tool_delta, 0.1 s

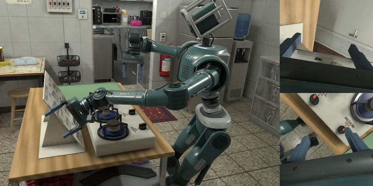R -27 396 1312, -5 97 -25, -98 1 21, 80. L -310 475 876, -83 50 -27, -47 -87 -15, 110. Base. Camera 632, 1 35 94, 100 -4 0

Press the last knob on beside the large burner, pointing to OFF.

R500500500 L500500500500500500500
